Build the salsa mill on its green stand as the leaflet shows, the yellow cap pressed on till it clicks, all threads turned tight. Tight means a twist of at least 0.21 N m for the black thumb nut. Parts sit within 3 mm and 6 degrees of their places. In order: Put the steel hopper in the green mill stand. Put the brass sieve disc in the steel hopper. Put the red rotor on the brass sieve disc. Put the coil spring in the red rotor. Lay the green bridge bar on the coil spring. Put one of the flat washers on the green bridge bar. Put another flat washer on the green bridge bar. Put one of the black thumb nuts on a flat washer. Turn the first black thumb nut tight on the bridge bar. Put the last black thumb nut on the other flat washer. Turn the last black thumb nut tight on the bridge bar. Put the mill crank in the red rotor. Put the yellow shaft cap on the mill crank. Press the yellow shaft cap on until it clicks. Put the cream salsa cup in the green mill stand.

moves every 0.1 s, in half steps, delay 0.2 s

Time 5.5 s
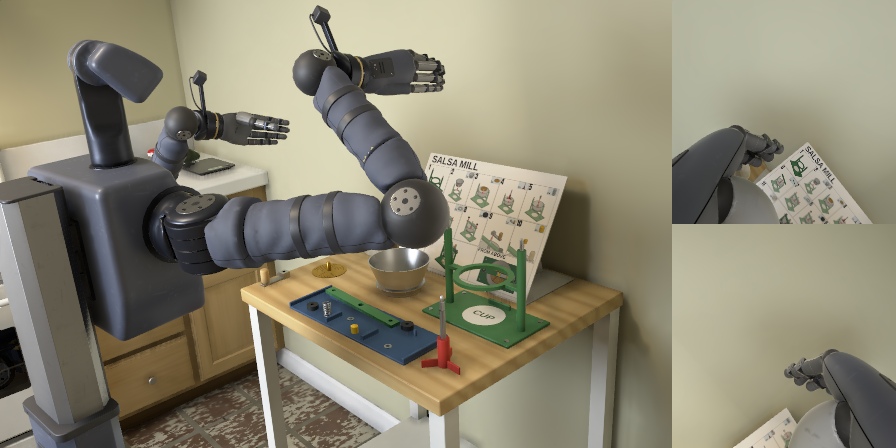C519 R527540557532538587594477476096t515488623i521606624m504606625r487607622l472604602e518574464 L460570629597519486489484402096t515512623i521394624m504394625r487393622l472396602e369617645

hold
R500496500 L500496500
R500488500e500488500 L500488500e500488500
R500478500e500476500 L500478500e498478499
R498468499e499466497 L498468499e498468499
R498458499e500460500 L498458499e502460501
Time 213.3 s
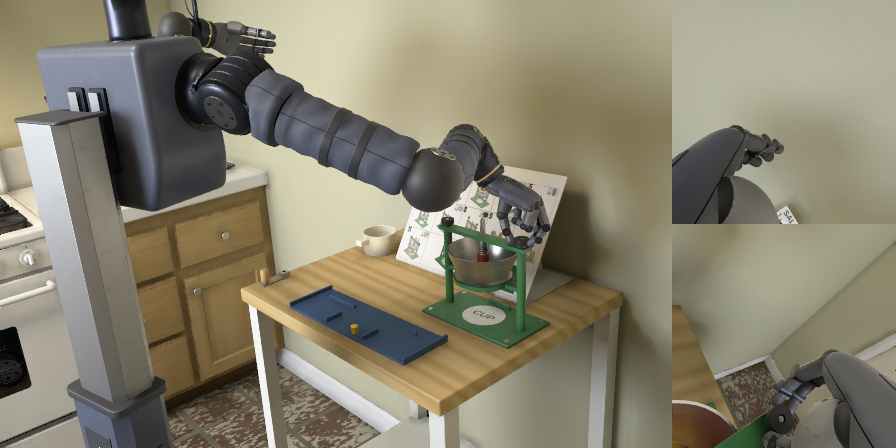C519 R579622553500600499600500495027t515526624i524568625m506567624r490543555l478542551e528564481 L457522653598519499502484401096t515512623i521394624m504394625r487393622l472396602e364568656

R498500499502396501500r500499501l500500501
R500498500502406501500t500499500m500501500r500498504l500498504
R502498501502426501500l500499503
R503500499500450500500l501498503
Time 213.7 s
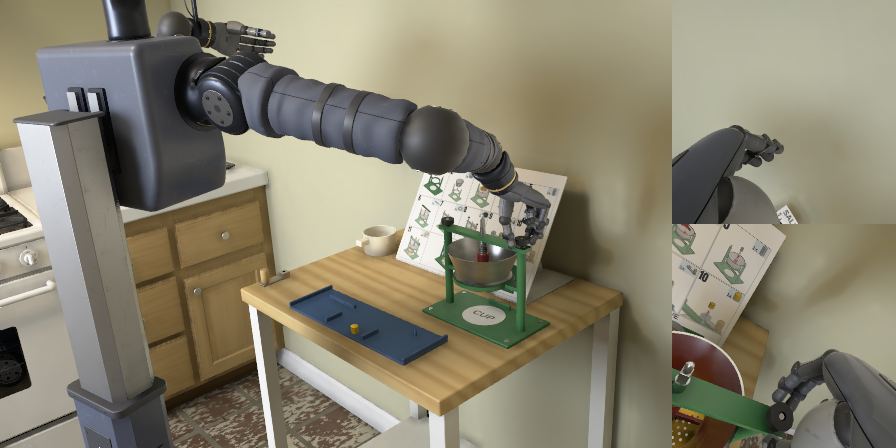C519 R579622553500600499582501557030t515525624i524570625m506568625r490542557l478541552e527548470 L457522653598519499502484401096t515512623i521394624m504394625r487393622l472396602e364568656

R503498499501476498500m500501500r500499505l501498503
Rl501498503
Rr500499504l501499503
hold
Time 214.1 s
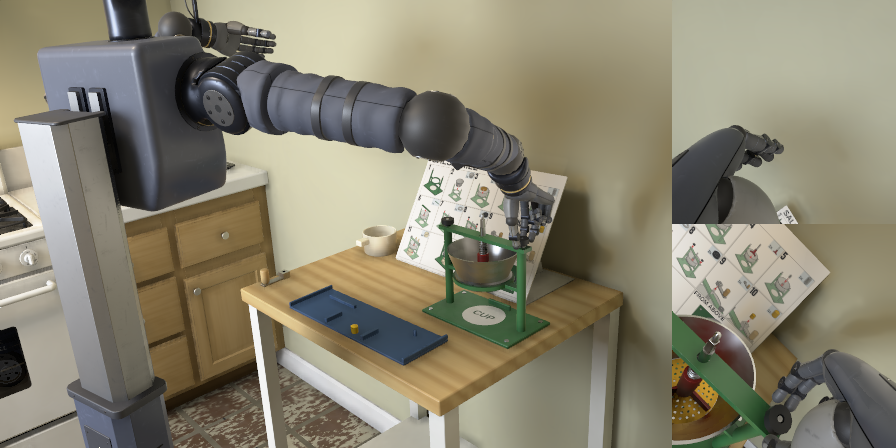C519 R579622553500600500567500574030t515524624i524570625m506569625r490540562l479538556e527546469 L457522653598519499502484401096t515512623i521394624m504394625r487393622l472396602e364568656

R500502500500504500500t500506500i500494500m500495500r500500503l500501503
R500502500500508500500t500511500i500489500m500489500
R498500499499522502500t500511500i500489500
R498500499499546502500t501501499i499501499m500502500
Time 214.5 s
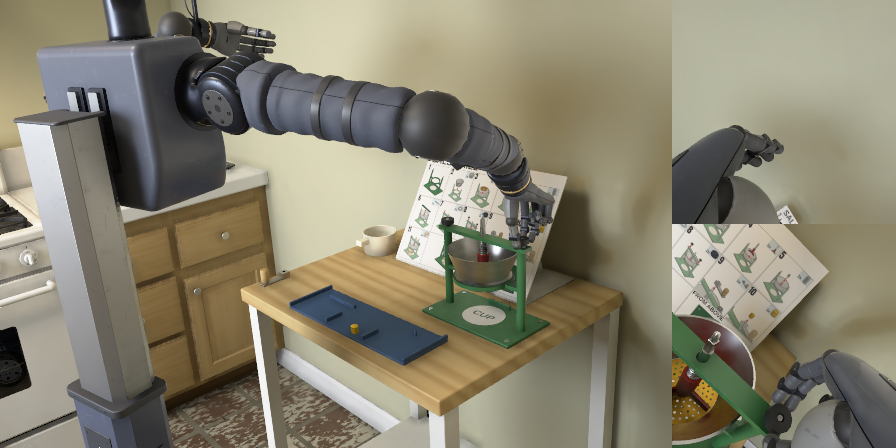C519 R579622553500600500570500571022t515528625i524564626m507564625r490540566l478539560e527546469 L457522653598519499502484401096t515512623i521394624m504394625r487393622l472396602e364568656

R498502499500568500500t502509497i498499498m499499498r500500498l501500498
R498502499500582500500t503516494i498495497m499495496r500500497
R500500500500588500500t502517495i499492498m499492497l501500497
R502498501500590500500t502517495i499489498m500490497r500500497l501500497
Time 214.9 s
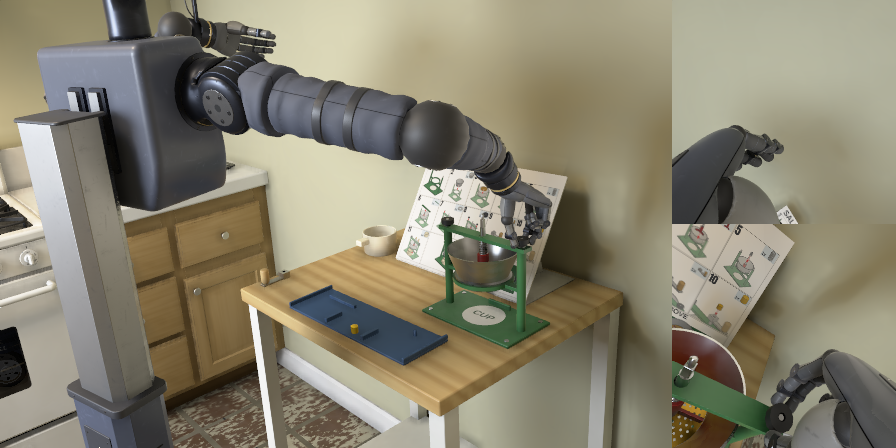C519 R579622553499600500597501526020t515530624i524565625m506566624r490540564l479539558e527552472 L457522653598519499502484401096t515512623i521394624m504394625r487393622l472396602e364568656

R502498501498592499500r500500497
R500498500498592499500l501500498
R500500500498590499500t502518494i498492497r500500497l500500498e505554583
R500500500499576502500l500500498
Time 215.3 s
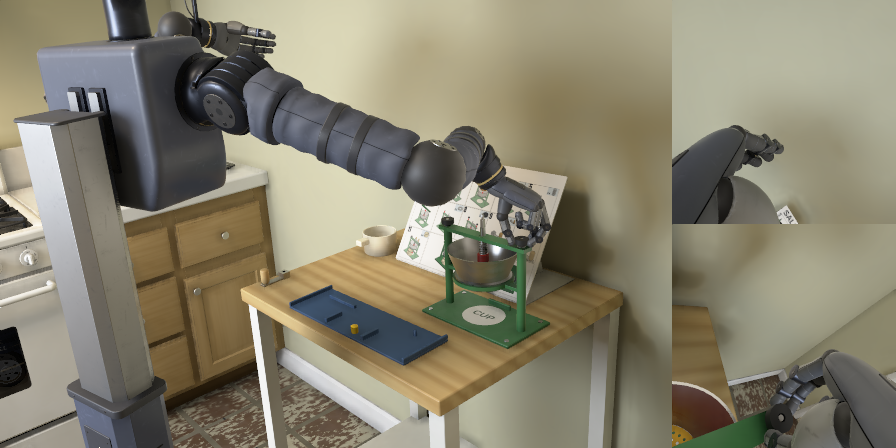C519 R579622553500600501591500459020t515530624i524563625m506564625r490540561l479539555e527569485 L457522653598519499502484401096t515512623i521394624m504394625r487393622l472396602e364568656

R498498499499558502500
R498498499498534499500r500501497l500501498
hold
hold
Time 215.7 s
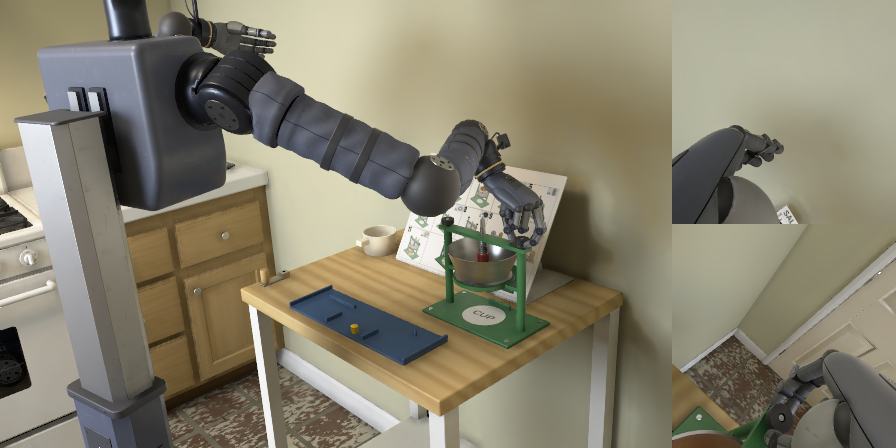C519 R579622554500600500570500429020t515530624i524564625m506565625r490540558l479540553e528575497 L457522653598519499502484401096t515512623i521394624m504394625r487393622l472396602e364568656

hold
Rr500501499l500501499
R498498499502496501500t501510497i499495499m500495498
R498498499502492501500t500501500i500499500m500499500r500499500l500500501
R498498499500474500500t500499500i500501500m500501500r500499501l500499501
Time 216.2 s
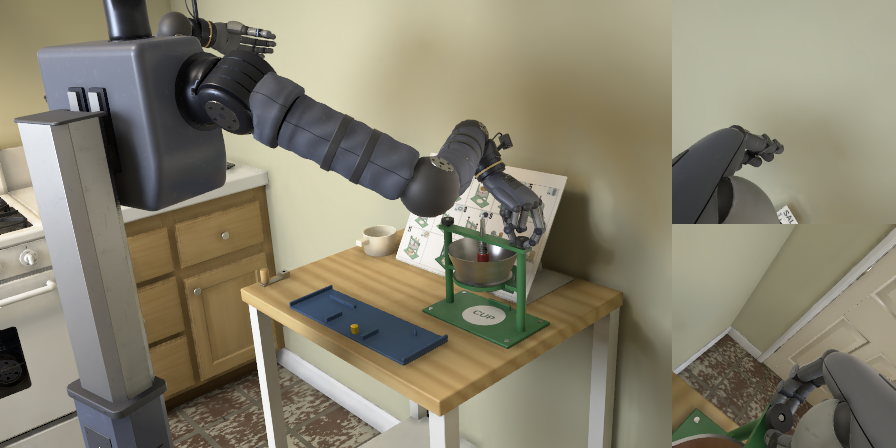C519 R579622554500600500571500430020t515530624i524564625m506565625r490541557l478541551e528575497 L457522653598519499502484401096t515512623i521394624m504394625r487393622l472396602e364568656

R499498497500442500500t500497500i500502500m500503500
R499500497500418500500t500497500i500504500m500504500
R499500497500410500500
R501500498500410500500
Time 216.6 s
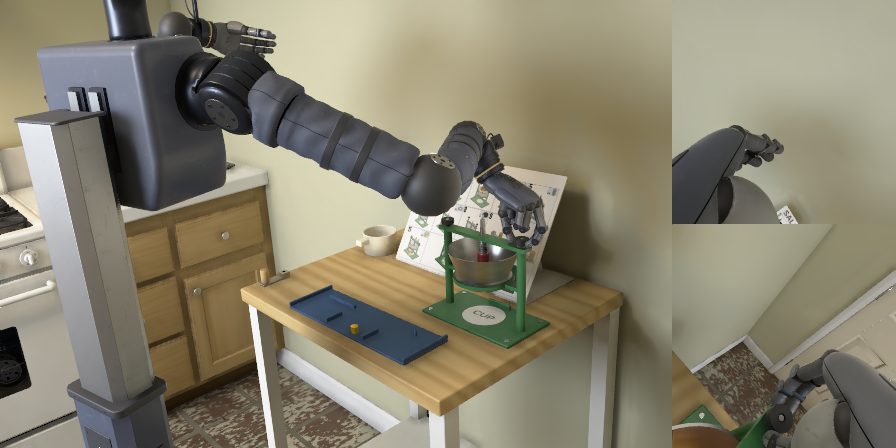C519 R579622553500600500589500454025t515527624i524566625m506567625r490540558l478540552e528569487 L457522653598519499502484401096t515512623i521394624m504394625r487393622l472396602e364568656

R500498500502410501500t500499500m500501500r500500502l501500502
R500498500502410501500t500499500i500501500r500501505l501499505
R499500502502408501500
R500500500502416501500t500499500r500500503l500500503
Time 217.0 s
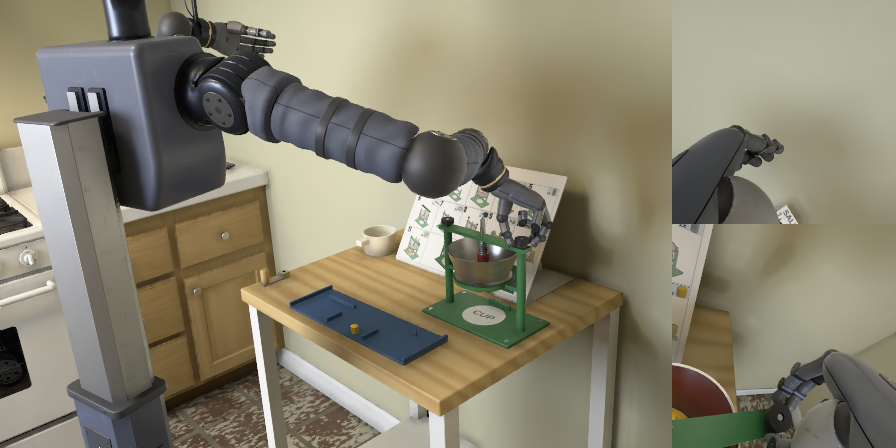C519 R579622553500600499598500520029t515525624i524569625m506569625r490540559l478540553e527555473 L457522653598519499502484401096t515512623i521394624m504394625r487393622l472396602e364568656

R503498499503432499500r500500502l500500502
R503498499503454499500r500500502l500500502
hold
R500500500500496500500r500500502
